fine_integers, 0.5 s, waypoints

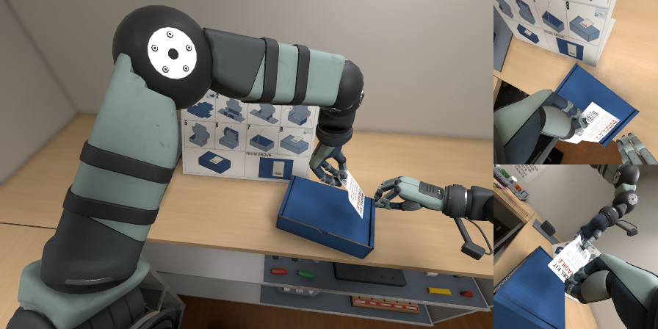R 528 -98 966, 4 50 -87, 7 86 50, 0, tips 11 33 104, 18 40 105, 3 40 105, -10 42 102. L 517 4 1018, 5 -70 -71, 7 -71 70, 0, tips 13 -34 104, 17 -42 105, 4 -42 104, -11 -39 102. Base. Head 28 47. Camera 126 34 1413, 60 32 -73, 47 -88 0
52834,-9797,96582,1250,30122,8085,0,1148,3346,10378,1819,3965,10462,345,4048,10501,-1046,4216,10220,51694,447,101840,23591,1083,274,0,1285,-3373,10375,1741,-4193,10528,403,-4248,10352,-1059,-3909,10222,0,0,0,4878,8196

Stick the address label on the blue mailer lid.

52785,-9651,96641,1119,30139,8061,89,1172,3757,10292,1858,4020,10477,354,4013,10409,-1046,4284,10219,51652,565,101850,23563,1078,303,0,1485,-4473,9975,1741,-3493,10228,403,-3748,10052,-1058,-3897,10220,13,10,0,4876,8196
